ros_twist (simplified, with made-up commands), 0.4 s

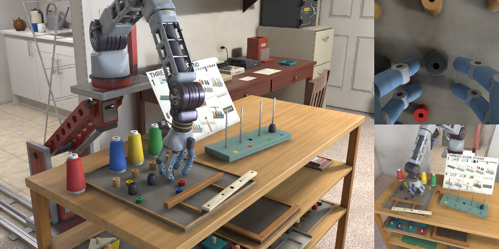R 753 -233 27, -21 0 -98, 4 100 -1, 39, tips 19 -27 147, 18 28 147, -18 28 146, -18 -28 146. Base. Camera 1521 -1093 564, -61 73 -32, 77 64 0

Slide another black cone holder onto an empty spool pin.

twist: {linear: {x: 0.000, y: 0.000, z: 0.000}, angular: {x: 0.00, y: 0.00, z: 0.00}}
gripper: {position: 0.022}
thumb: {thumb_x: 0.000, thumb_y: 0.020, thumb_z: 0.000}
index: {index_x: 0.000, index_y: -0.019, index_z: 0.000}
middle: {middle_x: 0.000, middle_y: -0.024, middle_z: 0.000}
ring: {ring_x: 0.000, ring_y: 0.024, ring_z: 0.000}
cmd_vel: {linear: {x: 0.000, y: 0.000}, angular: {z: 0.000}}
